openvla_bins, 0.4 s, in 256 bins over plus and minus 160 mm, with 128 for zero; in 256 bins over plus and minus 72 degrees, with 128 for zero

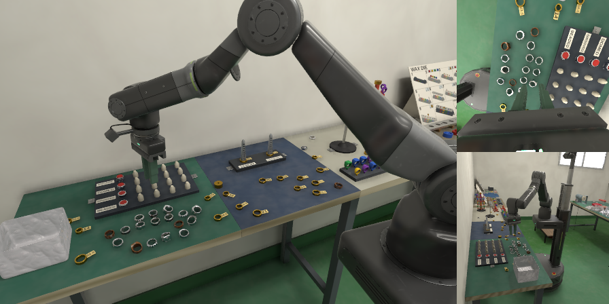R -218 70 777, -2 91 42, -66 -33 68, 24. Base. Camera 1358, -3 -88 -47

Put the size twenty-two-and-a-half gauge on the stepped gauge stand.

77 175 93 128 125 127 55 128 128 128
